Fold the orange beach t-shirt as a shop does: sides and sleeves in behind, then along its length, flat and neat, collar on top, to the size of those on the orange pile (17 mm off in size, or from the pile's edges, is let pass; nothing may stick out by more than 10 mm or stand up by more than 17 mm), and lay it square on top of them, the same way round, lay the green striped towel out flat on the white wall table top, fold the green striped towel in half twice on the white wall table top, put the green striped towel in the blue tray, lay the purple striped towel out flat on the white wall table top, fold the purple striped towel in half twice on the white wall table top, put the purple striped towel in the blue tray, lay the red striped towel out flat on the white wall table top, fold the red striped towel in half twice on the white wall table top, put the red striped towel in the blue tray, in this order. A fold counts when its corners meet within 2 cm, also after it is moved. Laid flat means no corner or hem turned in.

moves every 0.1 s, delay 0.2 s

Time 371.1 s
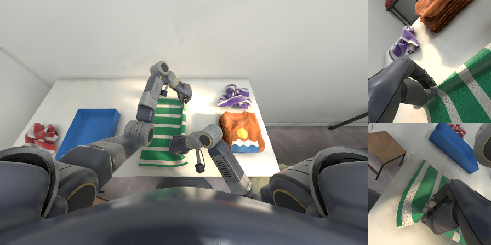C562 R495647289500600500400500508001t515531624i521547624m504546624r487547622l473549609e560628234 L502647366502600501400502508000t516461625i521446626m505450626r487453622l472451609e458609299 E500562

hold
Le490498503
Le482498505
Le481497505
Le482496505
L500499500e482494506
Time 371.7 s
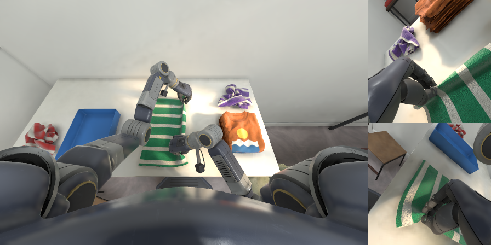C562 R494647289500600500400500508001t515531624i521547624m504546624r487547622l473549609e560628234 L502647366501600501400501508000t516461625i521446626m505450626r487453622l472451609e454609299 E500562

Le482494506
Le483493506
Le483492506
Le484490506
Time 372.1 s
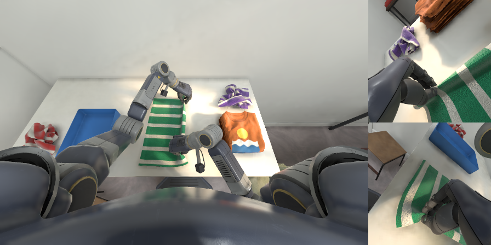C562 R495647289500600500400500508001t515531624i521547624m504546624r487547622l473549609e560628234 L502647366501600501400501508000t516461625i521446626m505450626r487453622l472451609e446607302 E500562

Le484489506
Le485488507
Le485488507
R498497499500500498500 L498497499500500498500
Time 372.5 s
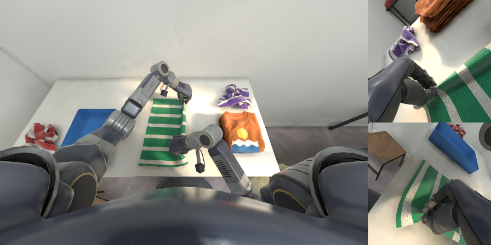C562 R495647289500600500400500508001t515531624i521547624m504546624r487547622l473549609e560628234 L502647366502600502400501508000t516461625i521446626m505450626r487453622l472451609e439603304 E500562

R496493499500500496500 L496493499501500496500e491497500
R493489499500500494500 L493488499501500495500
R489485499499500492500 L488485499501500493500t504461479
R486484499499500491500 L485484499500500492500
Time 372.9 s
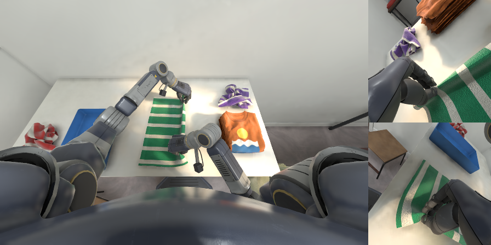C562 R494646289503600500400503508000t515531624i521547624m504546624r487547622l473549609e560628236 L501646366504600502400504508000t516461625i521446626m505450626r487453622l472451609e434600306 E500562

R483484500500500491500 L482484500500500492500
R481485500500500492500 L480486500501500494500
R479487500499500494500 L478487500501501495500
R477490500499500495500 L477489499501501495500
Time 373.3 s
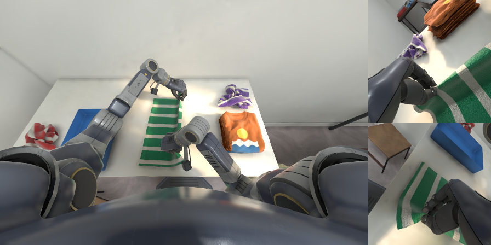C562 R489640289515599499401515508000t515531624i521547624m504546624r487547622l473549609e554629252 L496639366515599503401515508000t516461625i521446626m505450627r487453622l472451609e428601303 E500562

R477493500500500495500 L476493500501500495500
R476496500500500495500 L475496500501500495500
R476498500499500496500 L475498500501500496500
R476499500499500496500 L475499500501501496500
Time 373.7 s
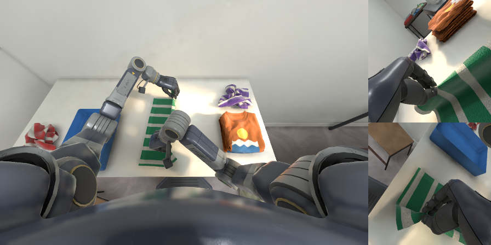C562 R479635290524597498403524508000t515531624i521547624m504545624r487547622l473549609e545627266 L486635367523597504403523509000t516461625i521446626m505450627r487453622l472451609e423602300 E500562

R476500500500500495500 L475499500501501495500
R476502500500500495500 L476501500501500495500
R477505500500500495500 L476506500500500495500
R478508500500500495500 L477509500501501495500
